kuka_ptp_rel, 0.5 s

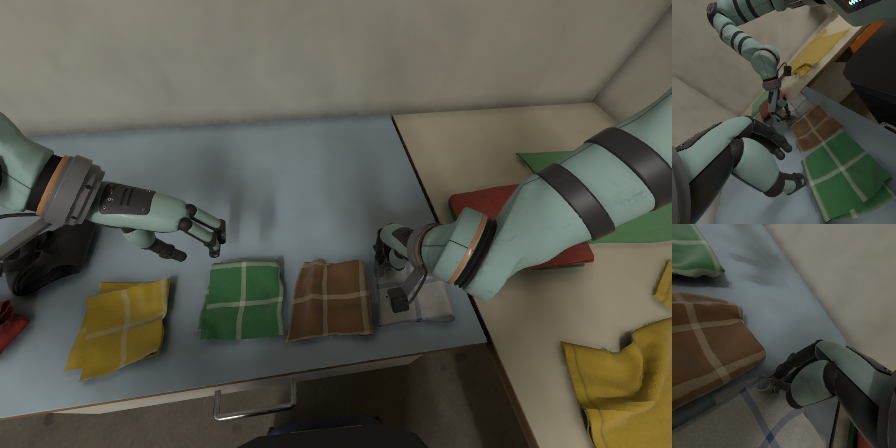R joints 134 59 -131 142 52 -59 132, 430 -122 153, -4 -1 -100, 95 30 -4, 0, tips 13 39 101, 20 47 105, 3 46 104. L joints 73 88 -45 131 135 -60 -13, 410 145 264, 1 -14 -99, -9 99 -14, 30, tips 12 -18 104, 18 -60 105, 3 -60 106. Torso joints 129. Base. Head -5 38. Camera 226 -7 568, 57 -7 -82, -8 -100 3

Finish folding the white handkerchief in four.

R: PTP_REL {A1 3.18, A2 -0.65, A3 1.38, A4 -6.70, A5 17.81, A6 6.06, A7 -12.55}
R: SET_index({index_x 0.0, index_y -1.2, index_z -0.6})
R: SET_middle({middle_x -0.1, middle_y -1.1, middle_z 0.0})
L: PTP_REL {A1 0.22, A2 0.18, A3 0.18, A4 0.09, A5 0.26, A6 -0.11, A7 0.13}
SET_torso({t1 -1.2})
